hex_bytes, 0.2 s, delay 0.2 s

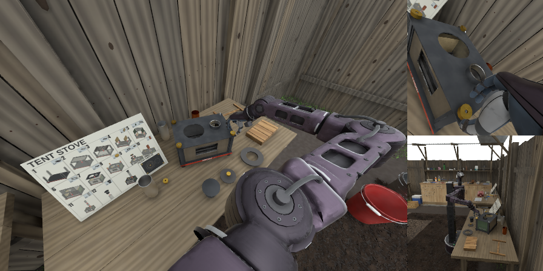R 144 454 478, 0 100 0, -69 0 72, 37, tips 13 14 104, 20 65 106, 5 64 105, -8 33 56, -18 33 50. Base. Head -52 46. Camera 1374, 0 72 69, 100 0 0

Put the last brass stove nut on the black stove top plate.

8008008008008008000007FF7DB7F07FB82B7E57FE8357EF80F9558397BDA40840800800800800800
